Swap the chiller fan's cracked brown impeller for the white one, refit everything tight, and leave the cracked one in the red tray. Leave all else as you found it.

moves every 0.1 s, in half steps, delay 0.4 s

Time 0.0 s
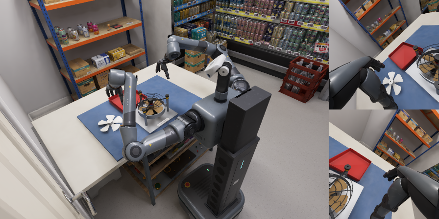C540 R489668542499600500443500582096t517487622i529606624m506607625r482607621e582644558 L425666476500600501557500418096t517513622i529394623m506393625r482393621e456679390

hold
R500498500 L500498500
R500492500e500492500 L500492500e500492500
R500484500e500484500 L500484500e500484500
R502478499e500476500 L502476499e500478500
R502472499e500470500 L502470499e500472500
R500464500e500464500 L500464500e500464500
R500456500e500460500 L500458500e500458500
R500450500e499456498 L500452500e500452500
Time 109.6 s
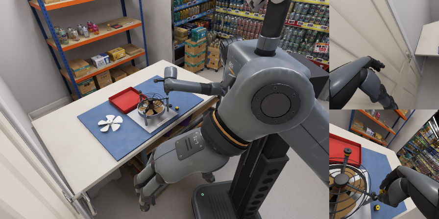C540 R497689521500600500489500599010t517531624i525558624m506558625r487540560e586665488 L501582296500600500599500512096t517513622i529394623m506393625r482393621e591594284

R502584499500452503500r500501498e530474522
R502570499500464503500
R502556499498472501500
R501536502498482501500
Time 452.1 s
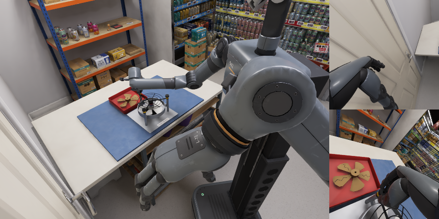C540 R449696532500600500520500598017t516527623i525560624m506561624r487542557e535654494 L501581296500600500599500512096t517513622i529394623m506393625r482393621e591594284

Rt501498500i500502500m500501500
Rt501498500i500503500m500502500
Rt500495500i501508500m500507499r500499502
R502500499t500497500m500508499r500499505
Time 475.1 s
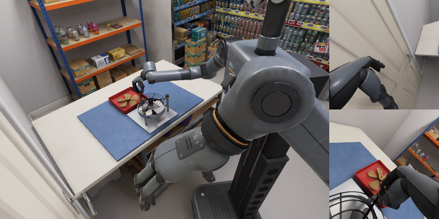C540 R448696532500600500418500557020t512526623i525562625m506564625r486543556e558651514 L501581296500600500599500512096t517513622i529394623m506393625r482393621e591594284

hold
Rr500499504
hold
hold
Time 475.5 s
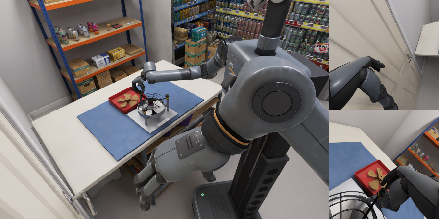C540 R448696532500600500418500557033t515522623i526571624m506572624r487542561e558651514 L501581297500600500599500512096t517513622i529394623m506393625r482393621e591594284

R500486500
R500472500t500496500i500504500m500504500
R501456502t500491500i501509500m500510500
R507444502t500486500i501514500m500514500
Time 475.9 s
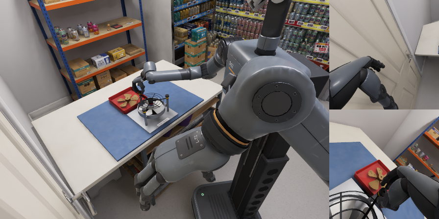C540 R448696532501600500418501557031t517523623i526570624m506570624r487540566e558651514 L501581297500600500599500512096t517513622i529394623m506393625r482393621e591594284

R526430512t500485500i501514500m500514500
R551426525500502500500
R579442542500512500500m500505500
R600468553499524498500
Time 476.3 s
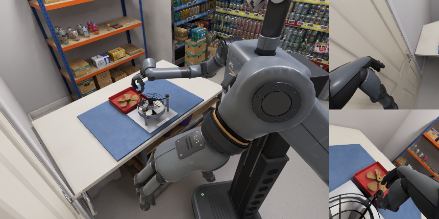C540 R448689532500600500418500557043t517517623i526577625m506577625r487540566e558650515 L501581297500600500599500512096t517513622i529394623m506393625r482393621e591594284

R609482558499526498500
R610486558500524500500e591494500
R600490553500520500500
R589492547499516498500
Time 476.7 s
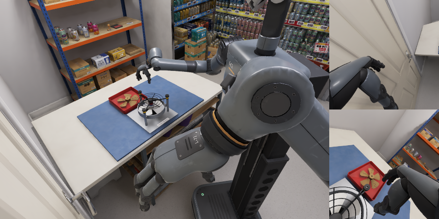C540 R462675539500600500422500562067t517505623i527588625m506588625r487540566e567647519 L501582296500600500599500512096t517513622i529394623m506393625r482393621e591594284

R571492539500514497500
R553494530502512499500
R534496518
R519498510499504498500
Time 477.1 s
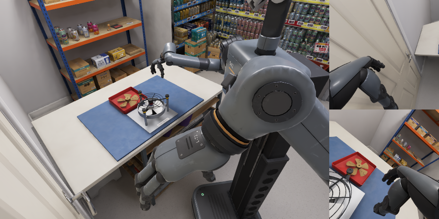C540 R485672550499600500433500574067t517504623i527588625m506589625r487540566e585647518 L501581297500600500599500512096t517513622i529394623m506393625r482393621e591594284

hold
hold
hold
hold
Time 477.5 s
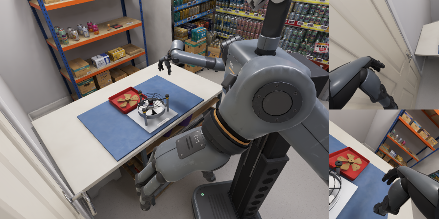C540 R495671556500600500438500579067t517504623i527588625m506589625r487540566e595647515 L501581297500600500599500512096t517513622i529394623m506393625r482393621e591594284

hold
hold
hold
hold
R500502500
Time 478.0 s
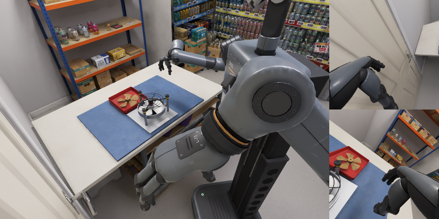C540 R496671556500600500439501579067t517504623i527588625m506589625r487540566e595646515 L501581297500600500599500512096t517513622i529394623m506393625r482393621e591594284

hold
R500500500
hold
hold
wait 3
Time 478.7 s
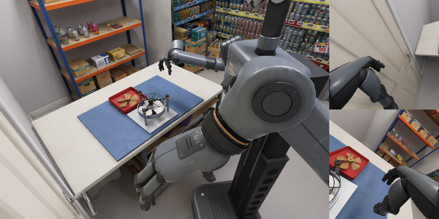C540 R496671556500600500439501579067t517504623i527588625m506589625r487540566e595646515 L501581297500600500599500512096t517513622i529394623m506393625r482393621e591594284

hold
hold
hold
hold
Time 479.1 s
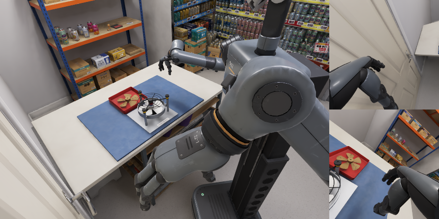C540 R496671556500600500439501579067t517504623i527588625m506589625r487540566e595646515 L501581297500600500599500512096t517513622i529394623m506393625r482393621e591594284

hold
hold
hold
hold
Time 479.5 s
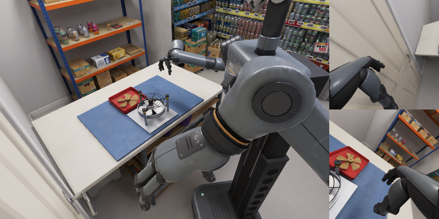C540 R496671556500600500439501579067t517504623i527588625m506589625r487540566e595646515 L501581297500600500599500512096t517513622i529394623m506393625r482393621e591594284

done
